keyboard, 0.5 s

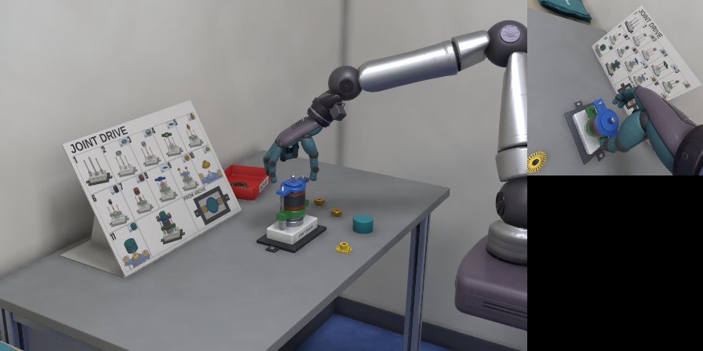R 66 599 1611, 0 100 0, -100 0 -4, 73, tips 15 3 124, 24 90 125, 6 91 126, -10 40 60, -22 41 54. Base. Camera 749, 0 35 94, 100 0 0

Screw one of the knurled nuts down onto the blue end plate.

> d35 r16 w37 q11 x1 thumb 0 1 0 ring 0 0 3 little 0 -1 4
